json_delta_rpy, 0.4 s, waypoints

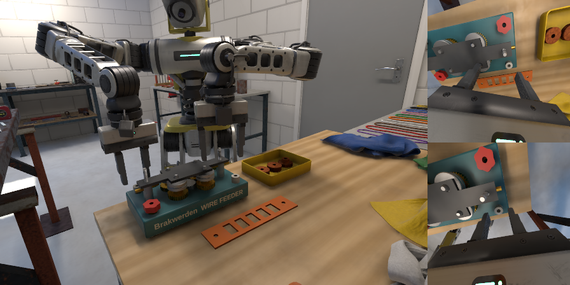R 507 -128 87, -1 0 -100, 51 -86 0, 40. L 491 73 123, 0 0 -100, -12 99 0, 74. Base. Camera 1008 39 327, -95 3 -32, 5 100 -5

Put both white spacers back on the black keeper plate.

{"right": {"position": {"x": -0.3, "y": -0.3, "z": 0.2}, "rotation": {"roll": 0.0, "pitch": -0.2, "yaw": 0.0}}, "left": {"position": {"x": -2.9, "y": 30.2, "z": -25.4}, "rotation": {"roll": -0.1, "pitch": 0.0, "yaw": 23.4}}, "base": {"forward": 0.1, "left": 0.0, "turn_left": 0.0}}
